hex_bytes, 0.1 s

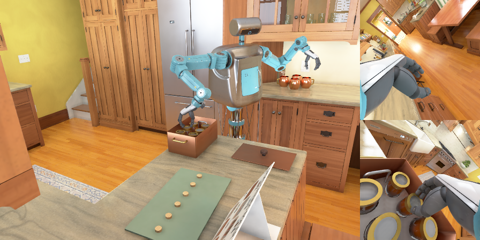R 11 611 1502, 0 100 -2, -99 0 17, 33, tips 14 22 125, 24 71 125, 6 69 124. L 985 413 2055, 0 100 0, -74 0 67, 44, tips 15 -18 124, 24 -76 125, 6 -76 126. Base. Camera 735, -2 36 93, 100 5 0

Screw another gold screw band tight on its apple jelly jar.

8037F67E07FE7FC9B5A9C8008008008008008008008008008008008008008008008B3800800800800800800800800800800800800
